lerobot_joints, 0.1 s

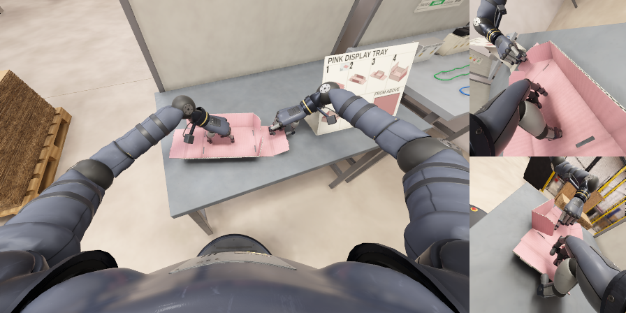R joints 64 42 -71 68 117 -74 -83, 558 -202 32, -1 14 -99, -12 98 14, 28, tips 16 17 106, 16 76 108, 6 44 74, -10 40 66, -21 39 60. L joints 51 28 -58 87 77 -66 -50, 545 41 17, 16 -1 -99, 1 100 -1, 54, tips 15 1 124, 15 -92 126, 6 -44 74, -10 -40 66, -21 -39 59. Torso joints 655. Base. Camera 113 -5 554, 55 -1 -84, -2 -100 0
{"right_j1.pos": 63.6, "right_j2.pos": 42.5, "right_j3.pos": -70.6, "right_j4.pos": 68.4, "right_j5.pos": 116.6, "right_j6.pos": -73.8, "right_j7.pos": -82.5, "right_grip.pos": 29, "right_thumb_x.pos": 16.4, "right_thumb_y.pos": 17.3, "right_thumb_z.pos": 106.4, "right_index_x.pos": 16.3, "right_index_y.pos": 76.3, "right_index_z.pos": 107.6, "right_middle_x.pos": 6.2, "right_middle_y.pos": 43.6, "right_middle_z.pos": 74.5, "right_ring_x.pos": -9.7, "right_ring_y.pos": 40.1, "right_ring_z.pos": 66.3, "right_little_x.pos": -21.2, "right_little_y.pos": 39.1, "right_little_z.pos": 59.8, "left_j1.pos": 51.0, "left_j2.pos": 27.6, "left_j3.pos": -57.5, "left_j4.pos": 86.8, "left_j5.pos": 76.6, "left_j6.pos": -65.5, "left_j7.pos": -50.1, "left_grip.pos": 56, "left_thumb_x.pos": 15.3, "left_thumb_y.pos": 1.2, "left_thumb_z.pos": 123.9, "left_index_x.pos": 15.4, "left_index_y.pos": -92.1, "left_index_z.pos": 126.1, "left_middle_x.pos": 6.0, "left_middle_y.pos": -43.7, "left_middle_z.pos": 74.1, "left_ring_x.pos": -9.7, "left_ring_y.pos": -39.9, "left_ring_z.pos": 65.6, "left_little_x.pos": -21.5, "left_little_y.pos": -38.7, "left_little_z.pos": 59.5, "t1.pos": 655.0, "forward.pos": 0.0, "left.pos": 0.0, "turn_left.pos": 0.0}

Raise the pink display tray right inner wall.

{"right_j1.pos": 63.0, "right_j2.pos": 39.9, "right_j3.pos": -68.9, "right_j4.pos": 66.4, "right_j5.pos": 119.7, "right_j6.pos": -74.6, "right_j7.pos": -83.6, "right_grip.pos": 18, "right_thumb_x.pos": 13.6, "right_thumb_y.pos": 25.7, "right_thumb_z.pos": 101.0, "right_index_x.pos": 16.1, "right_index_y.pos": 76.5, "right_index_z.pos": 107.3, "right_middle_x.pos": 6.2, "right_middle_y.pos": 43.8, "right_middle_z.pos": 74.7, "right_ring_x.pos": -9.5, "right_ring_y.pos": 40.1, "right_ring_z.pos": 66.4, "right_little_x.pos": -21.2, "right_little_y.pos": 39.0, "right_little_z.pos": 59.2, "left_j1.pos": 50.3, "left_j2.pos": 26.2, "left_j3.pos": -59.1, "left_j4.pos": 83.5, "left_j5.pos": 75.6, "left_j6.pos": -65.3, "left_j7.pos": -51.2, "left_grip.pos": 40, "left_thumb_x.pos": 19.3, "left_thumb_y.pos": -14.3, "left_thumb_z.pos": 124.8, "left_index_x.pos": 18.7, "left_index_y.pos": -96.7, "left_index_z.pos": 125.9, "left_middle_x.pos": 6.0, "left_middle_y.pos": -43.7, "left_middle_z.pos": 74.0, "left_ring_x.pos": -9.8, "left_ring_y.pos": -40.0, "left_ring_z.pos": 65.7, "left_little_x.pos": -21.3, "left_little_y.pos": -38.6, "left_little_z.pos": 59.5, "t1.pos": 653.0, "forward.pos": 0.0, "left.pos": 0.0, "turn_left.pos": 0.0}
